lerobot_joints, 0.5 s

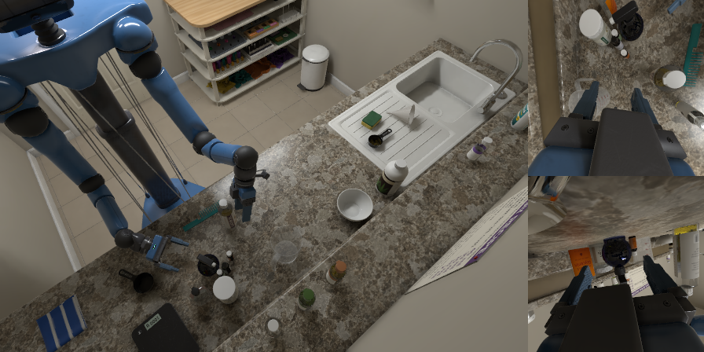R joints -2 2 93 54 -44 121, 612 -71 65, 74 58 -34, -62 78 0, 94. L joints 7 44 85 26 -112 -96, 687 199 251, 28 -38 -88, -92 14 -35, 60. Torso joints 761. Base. Camera 1103 31 1215, -43 28 -86, 61 79 -4
{"right_j1.pos": -2.1, "right_j2.pos": 1.8, "right_j3.pos": 93.3, "right_j4.pos": 53.9, "right_j5.pos": -43.5, "right_j6.pos": 121.0, "right_grip.pos": 100, "left_j1.pos": 7.0, "left_j2.pos": 44.1, "left_j3.pos": 85.1, "left_j4.pos": 26.1, "left_j5.pos": -112.3, "left_j6.pos": -95.7, "left_grip.pos": 64, "t1.pos": 761.2, "forward.pos": 0.0, "left.pos": 0.0, "turn_left.pos": 0.0}

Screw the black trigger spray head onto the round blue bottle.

{"right_j1.pos": -2.1, "right_j2.pos": 1.8, "right_j3.pos": 93.4, "right_j4.pos": 53.9, "right_j5.pos": -43.5, "right_j6.pos": 121.0, "right_grip.pos": 100, "left_j1.pos": 19.4, "left_j2.pos": 32.7, "left_j3.pos": 99.5, "left_j4.pos": 34.8, "left_j5.pos": -110.0, "left_j6.pos": -80.5, "left_grip.pos": 64, "t1.pos": 761.2, "forward.pos": 0.0, "left.pos": 0.0, "turn_left.pos": 0.0}
